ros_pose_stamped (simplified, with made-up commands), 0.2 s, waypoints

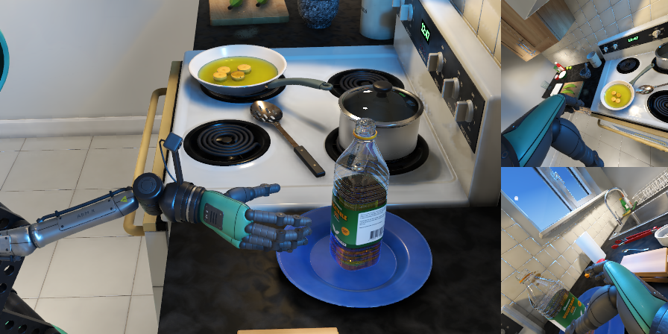R 298 -692 1066, 89 -43 -15, -43 -90 8, 96, tips 15 -12 123, 21 106 124, 4 106 125, -13 107 122, -27 101 104. L 466 -8 1389, 0 0 -100, -100 0 0, 96, tips 15 12 123, 21 -106 124, 4 -106 125, -13 -107 122, -28 -104 102. Camera -344 -1245 1712, 59 58 -56, 69 -72 -2
right_pose: {position: {x: 0.2980, y: -0.6918, z: 1.0663}, orientation: {x: 0.745, y: -0.141, z: 0.630, w: 0.170}}
right_gripper: {position: 0.0960}
right_thumb: {thumb_x: 0.0150, thumb_y: -0.0124, thumb_z: 0.1228}
right_index: {index_x: 0.0208, index_y: 0.1063, index_z: 0.1239}
right_middle: {middle_x: 0.0043, middle_y: 0.1064, middle_z: 0.1253}
right_ring: {ring_x: -0.0127, ring_y: 0.1069, ring_z: 0.1218}
right_little: {little_x: -0.0273, little_y: 0.1013, little_z: 0.1039}
left_pose: {position: {x: 0.4661, y: -0.0082, z: 1.3886}, orientation: {x: 0.708, y: -0.707, z: 0.000, w: 0.001}}
left_gripper: {position: 0.0960}
left_thumb: {thumb_x: 0.0151, thumb_y: 0.0120, thumb_z: 0.1231}
left_index: {index_x: 0.0211, index_y: -0.1057, index_z: 0.1242}
left_middle: {middle_x: 0.0040, middle_y: -0.1062, middle_z: 0.1253}
left_ring: {ring_x: -0.0125, ring_y: -0.1069, ring_z: 0.1215}
left_little: {little_x: -0.0281, little_y: -0.1044, little_z: 0.1022}

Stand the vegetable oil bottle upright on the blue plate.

finished: true
